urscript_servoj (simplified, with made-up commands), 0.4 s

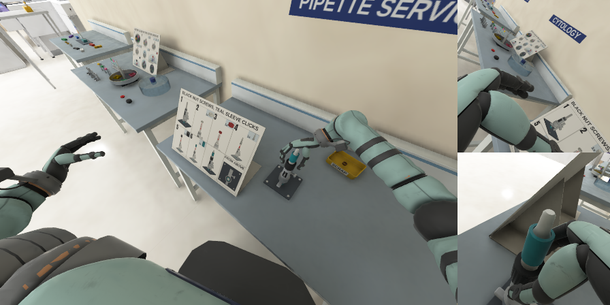R joints 63 31 -47 64 135 -98 -5, 490 -59 159, -48 10 -87, 19 98 1, 45, tips 13 11 105, 18 68 106, 4 69 106. L joints -59 32 51 142 92 -16 73, 249 464 329, 86 -50 -9, -49 -87 9, 81, tips 13 10 103, 18 -89 104, 3 -89 105. Torso joints 280. Base. Camera 112 29 623, 59 24 -77, 34 -94 -3
right: servoj([1.1029, 0.5481, -0.8138, 1.1225, 2.3627, -1.7117, -0.0915])
right: rq_move(113)
right: set_thumb([0.013, 0.011, 0.105])
right: set_index([0.018, 0.068, 0.106])
right: set_middle([0.004, 0.069, 0.106])
left: servoj([-1.0348, 0.5568, 0.8869, 2.4797, 1.6107, -0.2868, 1.2821])
left: rq_move(0)
left: set_thumb([0.013, 0.010, 0.103])
left: set_index([0.018, -0.089, 0.104])
left: set_middle([0.003, -0.089, 0.105])
set_torso([0.280])
set_base([0.000, 0.000, 0.0000])

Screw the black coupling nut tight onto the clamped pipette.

right: servoj([1.2510, 0.3871, -0.8677, 0.7866, 2.5717, -2.0895, -0.2793])
right: rq_move(151)
right: set_thumb([0.013, 0.018, 0.105])
right: set_index([0.018, 0.060, 0.106])
right: set_middle([0.004, 0.061, 0.106])
left: servoj([-1.0356, 0.5560, 0.8878, 2.4814, 1.6130, -0.2866, 1.2806])
set_base([0.000, 0.000, 0.0002])
